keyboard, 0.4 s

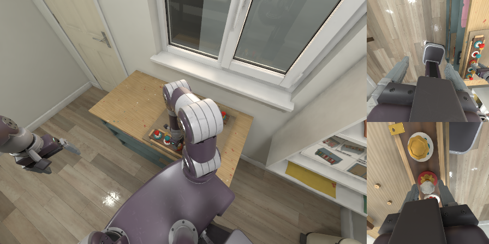R -36 837 364, -1 100 0, -49 0 -87, 52. L -451 511 157, 0 100 0, 73 0 68, 94. Base. Head -43 57. Camera 923, 0 84 54, 100 0 0

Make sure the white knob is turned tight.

R> q35 x9
